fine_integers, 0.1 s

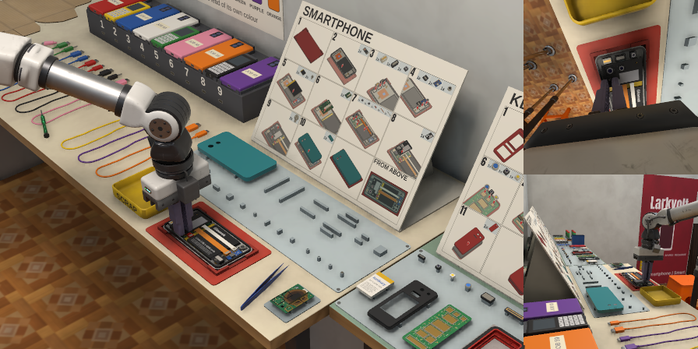R 666 -52 26, 3 0 -100, 97 -26 3, 7. Camera -232 -897 949, 67 49 -56, 57 -82 -5
66634,-5229,2606,24799,18998,336,698

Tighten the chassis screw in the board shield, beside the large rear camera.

67006,-5202,2433,19251,24609,286,849
